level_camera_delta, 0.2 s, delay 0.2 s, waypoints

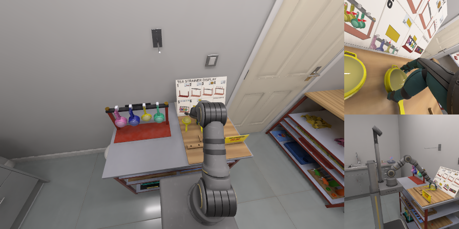R 223 700 583, 8 100 1, 68 -6 73, 66, tips 13 3 104, 18 82 106, 4 80 105. Base. Head -8 47. Camera 1554, 0 73 68, 100 0 0

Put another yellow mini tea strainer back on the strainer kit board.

R500512500500500500485t500508501i500498501m500494500 B500499500
